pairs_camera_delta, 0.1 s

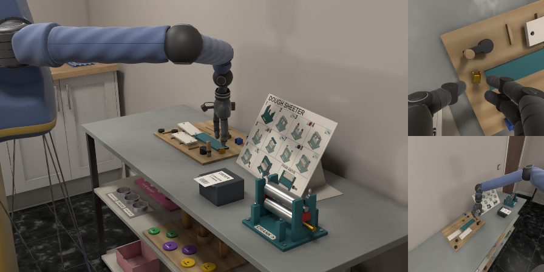R 73 5 2098, 1 87 50, -14 -49 86, 33, tips 0 -29 176, 15 27 178, -15 26 178. Base. Camera 812, -3 -94 -34

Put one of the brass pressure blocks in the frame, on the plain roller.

position x=-1 y=+18 z=+11 rotation rx=+0.0 ry=-1.0 rz=-0.3 grip=+1 thumb thumb_x=+0 thumb_y=+0 thumb_z=+0 index index_x=+0 index_y=+0 index_z=+0 middle middle_x=+0 middle_y=+0 middle_z=+0 | base forward=+0 left=+0 turn_left=+0.0
